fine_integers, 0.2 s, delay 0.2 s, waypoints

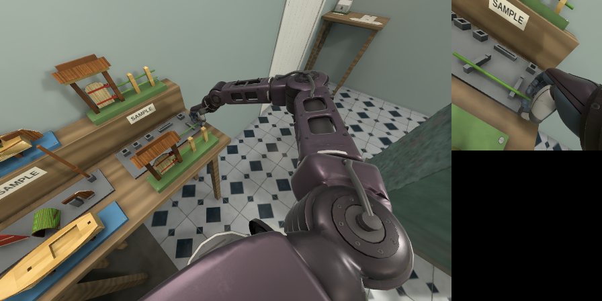R 592 -174 814, -7 22 -97, 95 32 1, 5, tips 14 27 90, 15 53 92, 5 36 62, -8 34 55, -18 33 50. Base. Camera 114 -39 1285, 50 -30 -81, -51 -86 0
59209,-17434,81365,-17109,-23987,-2100,530,1416,2653,9003,1471,5282,9173,544,3603,6234,-835,3360,5538,-1801,3296,5008,0,0,0

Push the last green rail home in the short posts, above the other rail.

59221,-17460,81414,-17133,-23981,-2105,0,1516,3053,9003,1571,4782,9173,537,3613,6255,-837,3361,5537,-1782,3296,5021,-1,8,-3
